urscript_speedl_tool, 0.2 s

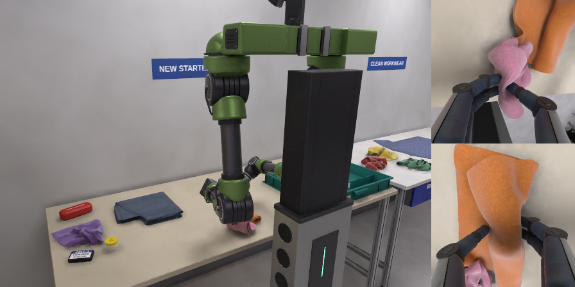R 124 786 1521, -17 98 -10, 84 20 51, 44, tips 0 -32 145, 12 29 147, -12 30 147. L 95 742 1295, 27 95 19, 78 -33 54, 6, tips 0 12 143, 12 -10 145, -12 -11 144. Base. Camera 815, 0 28 96, 100 0 0

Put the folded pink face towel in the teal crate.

speedl(in_tool([-0.019, -0.007, -0.013, -0.18, -0.01, 0.00]), a=5) # right
rq_move(144) # right
set_thumb([0.000, -0.022, 0.000]) # right
set_index([0.000, 0.023, 0.000]) # right
set_middle([0.000, 0.025, 0.000]) # right
speedl(in_tool([0.000, 0.000, 0.000, 0.00, 0.00, 0.00]), a=5) # left
rq_move(255) # left
set_thumb([0.000, 0.000, 0.000]) # left
set_index([0.000, 0.000, 0.000]) # left
set_middle([0.000, 0.000, 0.000]) # left
set_base([0.000, 0.000, 0.00])
